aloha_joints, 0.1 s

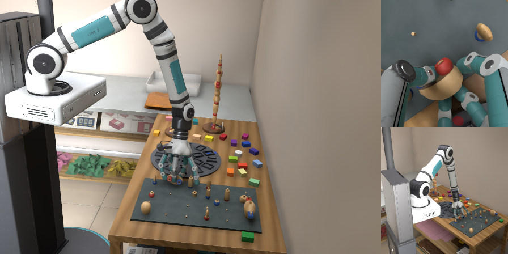R joints -25 53 109 -39 31 -35, 492 116 30, 3 -34 -94, -9 94 -34, 24, tips 0 -24 147, 35 -11 148, 10 15 150, -10 15 149, -86 -28 146. Torso joints 723. Base. Camera 809 -1038 790, -21 89 -41, 96 26 6
[-0.439, 0.929, 1.899, -0.676, 0.535, -0.606, 0.15, 0.000, -0.024, 0.147, 0.035, -0.011, 0.148, 0.010, 0.015, 0.150, -0.010, 0.015, 0.149, -0.086, -0.028, 0.146, 0.723, 0.000, 0.000, 0.000]

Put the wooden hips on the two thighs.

[-0.438, 0.899, 1.916, -0.664, 0.547, -0.622, 0.06, 0.000, -0.025, 0.147, 0.029, -0.010, 0.147, 0.010, 0.012, 0.149, -0.009, 0.013, 0.148, -0.086, -0.028, 0.147, 0.723, 0.000, 0.000, 0.000]
